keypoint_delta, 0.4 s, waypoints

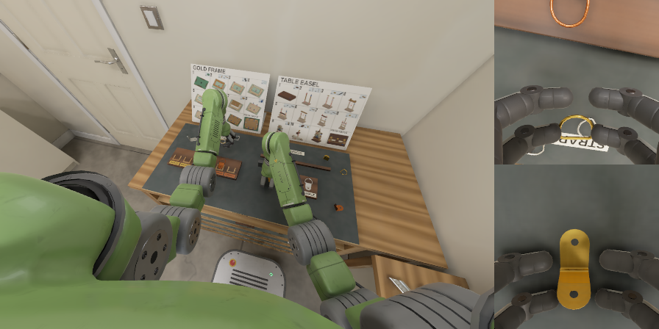R 96 674 367, 0 100 0, -25 0 -97, 36, tips 18 -26 131, 18 26 131, -18 23 130, -18 -23 129. L -121 629 545, 0 100 1, -100 0 9, 11, tips 18 17 129, 18 -11 128, -18 -21 131, -18 21 131. Base. Camera 1505, 0 83 56, 100 0 0

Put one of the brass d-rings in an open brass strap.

R507490498499500496502500505t500499500i500500500m500502500r500497501 L582501429513500514487500480t500500500i500500500m500510495r500491496 B500500500
